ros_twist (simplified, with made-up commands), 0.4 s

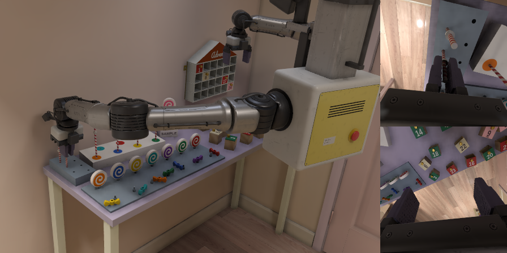R 544 -59 348, 0 0 -100, 0 -100 0, 94. L 457 699 99, 15 5 -99, 30 -95 0, 10. Base. Camera -780 969 764, 78 -48 -41, -50 -86 7

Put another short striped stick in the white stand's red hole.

right_twist: {linear: {x: 0.000, y: 0.000, z: 0.000}, angular: {x: 0.00, y: 0.00, z: 0.00}}
right_gripper: {position: 0.094}
left_twist: {linear: {x: 0.000, y: 0.000, z: 0.012}, angular: {x: 0.00, y: 0.00, z: 0.00}}
left_gripper: {position: 0.006}
cmd_vel: {linear: {x: 0.000, y: 0.000}, angular: {z: 0.000}}
